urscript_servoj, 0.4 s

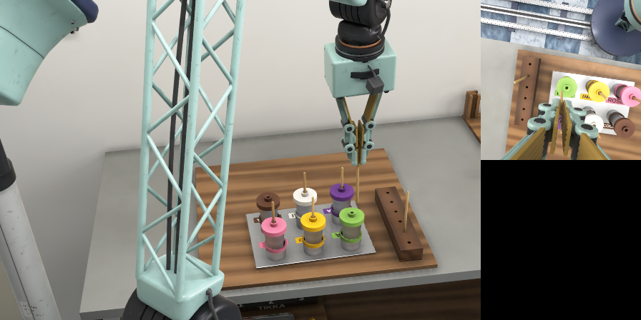R joints 22 10 123 1 45 -45, 537 -204 265, 4 -1 -100, -37 93 -2, 4. Torso joints 49. Base. Camera -603 -329 1047, 78 26 -57, 27 -96 -7
servoj([0.3906, 0.1746, 2.1438, 0.0169, 0.7815, -0.7839])
rq_move(250)
set_torso([0.049])
set_base([0.000, 0.000, 0.0000])

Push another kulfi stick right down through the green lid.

servoj([0.3905, 0.1775, 2.1539, 0.0347, 0.7838, -0.7958])
rq_move(255)
set_base([0.000, 0.000, -0.0003])
